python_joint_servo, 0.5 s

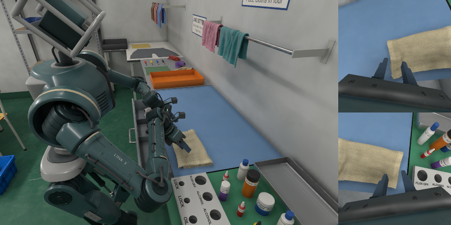R joints 51 33 -72 124 24 -100 50, 440 -106 897, 58 -7 -81, 32 -89 31, 37. L joints 55 29 -76 122 24 -102 55, 441 83 897, 59 8 -80, -31 -90 -31, 37. Torso joints 395. Base. Camera 239 -727 1472, 18 84 -52, 98 -21 0
right.servo_j([0.896, 0.574, -1.259, 2.172, 0.414, -1.753, 0.875])
right.gripper.move(0.037)
left.servo_j([0.956, 0.503, -1.333, 2.132, 0.415, -1.775, 0.952])
left.gripper.move(0.037)
torso.move(0.395)
base.move(0.000, 0.000, 0.000)

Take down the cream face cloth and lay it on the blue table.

right.servo_j([0.737, 0.598, -1.225, 2.170, 0.308, -1.657, 1.164])
left.servo_j([0.785, 0.528, -1.290, 2.132, 0.295, -1.685, 1.220])
